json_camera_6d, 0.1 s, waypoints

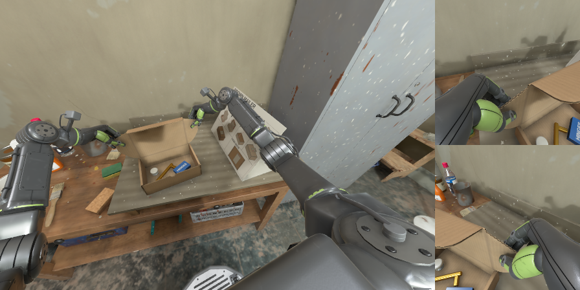R -122 -94 690, -49 82 31, -58 -56 59, 0, tips 16 42 122, 22 55 124, 5 52 125, -12 50 122, -28 52 110. L -391 -8 595, 58 49 65, 23 67 -71, 0, tips 16 -40 124, 21 -53 126, 3 -51 125, -13 -47 121, -28 -49 109. Base. Head -24 43. Camera 661, 0 -73 -68
{"right": {"position": [-0.122, -0.094, 0.690], "rotation": [-0.654, -0.110, -0.748, -0.579, -0.564, 0.589], "gripper": 0.000, "thumb": [0.016, 0.042, 0.122], "index": [0.022, 0.055, 0.124], "middle": [0.005, 0.052, 0.125], "ring": [-0.012, 0.050, 0.122], "little": [-0.028, 0.052, 0.110]}, "left": {"position": [-0.391, -0.008, 0.595], "rotation": [0.784, -0.559, -0.269, 0.231, 0.666, -0.709], "gripper": 0.000, "thumb": [0.016, -0.040, 0.124], "index": [0.021, -0.053, 0.126], "middle": [0.003, -0.051, 0.125], "ring": [-0.013, -0.047, 0.121], "little": [-0.028, -0.049, 0.109]}, "base": [0.000, 0.000, 0.000], "head": [-0.419, 0.749]}

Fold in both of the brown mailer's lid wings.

{"right": {"position": [-0.122, -0.093, 0.688], "rotation": [-0.670, -0.130, -0.731, -0.550, -0.573, 0.607], "gripper": 0.000, "thumb": [0.019, 0.067, 0.108], "index": [0.020, 0.041, 0.118], "middle": [0.005, 0.042, 0.119], "ring": [-0.012, 0.047, 0.120], "little": [-0.028, 0.052, 0.110]}, "left": {"position": [-0.389, -0.008, 0.594], "rotation": [0.775, -0.581, -0.249, 0.264, 0.656, -0.707], "gripper": 0.000, "thumb": [0.020, -0.073, 0.107], "index": [0.019, -0.033, 0.116], "middle": [0.005, -0.042, 0.120], "ring": [-0.012, -0.043, 0.119], "little": [-0.028, -0.049, 0.109]}, "base": [0.001, 0.000, 0.000], "head": [-0.424, 0.749]}
